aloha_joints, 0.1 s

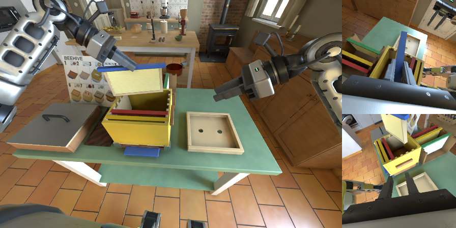R joints 52 41 -31 112 -85 83 -24, 435 -90 300, 13 75 -64, 99 -17 0, 32. L joints 66 54 -37 93 -74 86 -36, 497 212 343, 23 -70 -68, -95 -31 0, 19. Torso joints 440. Base. Head 9 46. Camera 120 12 514, 69 11 -72, 15 -99 0
[1.148, 0.942, -0.641, 1.627, -1.291, 1.495, -0.624, 0.17, 0.908, 0.720, -0.537, 1.951, -1.490, 1.440, -0.420, 0.29, 0.440, 0.000, 0.000, 0.000, 0.156, 0.802]

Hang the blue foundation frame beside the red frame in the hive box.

[1.116, 0.946, -0.626, 1.665, -1.215, 1.545, -0.714, 0.00, 0.907, 0.720, -0.537, 1.951, -1.490, 1.440, -0.420, 0.29, 0.440, 0.000, 0.000, 0.000, 0.153, 0.802]
